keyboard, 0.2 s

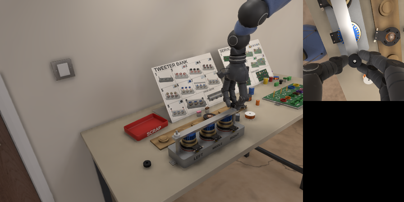R 311 386 765, 0 100 0, -22 0 98, 17, tips 0 -21 176, 15 19 177, -15 18 178. Base. Camera 1382, -4 40 92, 99 11 0

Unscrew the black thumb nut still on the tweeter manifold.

> e1 thumb 0 -16 6 index 0 13 4 middle 0 13 4
